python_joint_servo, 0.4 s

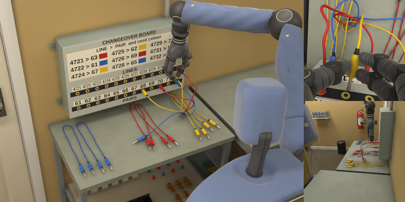R joints 122 31 -125 78 -77 27 37, 915 -308 219, 4 0 -100, -11 99 -1, 7, tips 0 -16 176, 15 15 177, -15 12 178. Torso joints 596. Base. Camera -484 616 1312, 69 -40 -60, -48 -88 3
arm.servo_j([2.122, 0.539, -2.179, 1.368, -1.337, 0.479, 0.643])
arm.gripper.move(0.007)
arm.move_thumb(0.000, -0.016, 0.176)
arm.move_index(0.015, 0.015, 0.177)
arm.move_middle(-0.015, 0.012, 0.178)
torso.move(0.596)
base.move(0.000, 0.000, 0.000)

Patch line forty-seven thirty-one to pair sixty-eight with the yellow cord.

arm.servo_j([2.106, 0.519, -2.186, 1.319, -1.336, 0.488, 0.615])
arm.gripper.move(0.000)
arm.move_thumb(0.000, -0.003, 0.170)
arm.move_index(0.015, 0.006, 0.173)
arm.move_middle(-0.015, 0.001, 0.173)
